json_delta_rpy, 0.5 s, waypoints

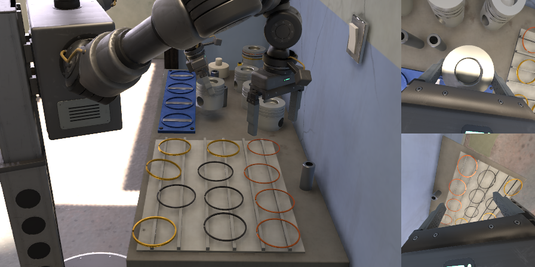R 418 -402 272, 0 0 -100, -97 -26 0, 110. L 517 193 114, 38 -16 -91, -33 -94 3, 99. Base. Camera -39 -1139 700, 32 82 -47, 93 -36 2

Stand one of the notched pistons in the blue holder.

{"right": {"position": {"x": -0.1, "y": -0.5, "z": -0.3}}, "left": {"position": {"x": -50.4, "y": 86.0, "z": 1.4}, "rotation": {"roll": -3.1, "pitch": 0.9, "yaw": -29.9}, "grip": 0.75}, "base": {"forward": -0.1, "left": 0.0, "turn_left": 0.0}}
